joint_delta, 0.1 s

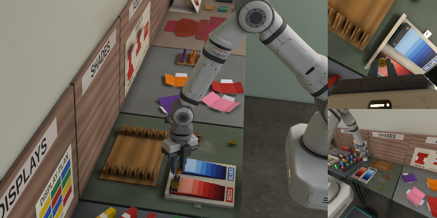R joints -9 42 116 -1 22 -122, 522 70 71, 0 0 -100, -75 -66 0, 23. Torso joints 603. Base. Camera 413 1366 1067, 11 -85 -51, -99 -16 5

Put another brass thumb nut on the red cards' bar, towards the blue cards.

R501502497505505230477 B500500500
